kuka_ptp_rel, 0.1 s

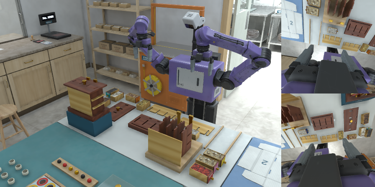R joints 159 43 65 93 21 -149 111, 369 -208 486, 0 0 -100, 0 -100 0, 94. L joints 159 44 72 106 92 138 -170, 320 161 456, 0 0 -100, 0 -100 0, 94. Torso joints 715. Base. Camera 1616 731 1009, -71 -55 -44, -60 80 -3

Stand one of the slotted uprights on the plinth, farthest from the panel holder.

R: PTP_REL {A1 -1.91, A2 -0.63, A3 1.29, A4 0.36, A5 -2.49, A6 2.34, A7 -0.74}
R: GRIP(54.0)
L: PTP_REL {A1 0.01, A2 0.06, A3 -0.03, A4 0.02, A5 -0.03, A6 0.01, A7 -0.04}
